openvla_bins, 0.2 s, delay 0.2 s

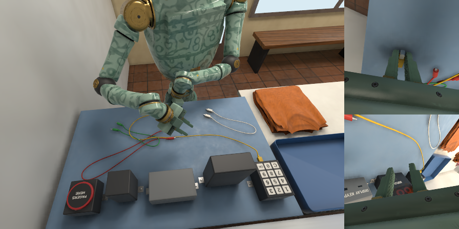R 62 60 665, 66 45 60, 56 -83 1, 30. L -18 -19 877, -33 65 68, 31 76 -57, 13. Base. Camera 709, -2 -59 -80

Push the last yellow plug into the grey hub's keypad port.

128 128 128 128 128 128 69 128 121 119 119 135 133 0 128 128 128
